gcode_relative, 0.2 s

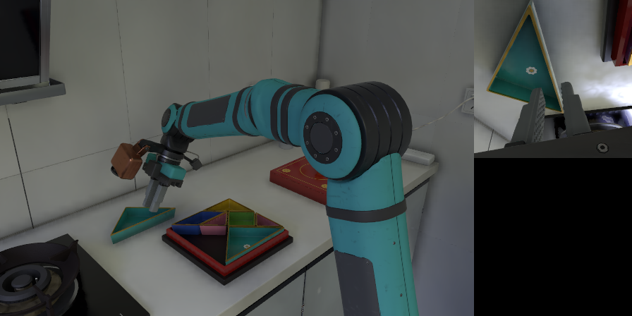R 738 229 70, -10 44 -89, -93 -36 -8, 20. Camera -181 382 587, 85 -36 -39, -39 -92 0

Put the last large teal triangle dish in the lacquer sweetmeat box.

G91 G1 X-1.6 Y6.2 Z-15.3
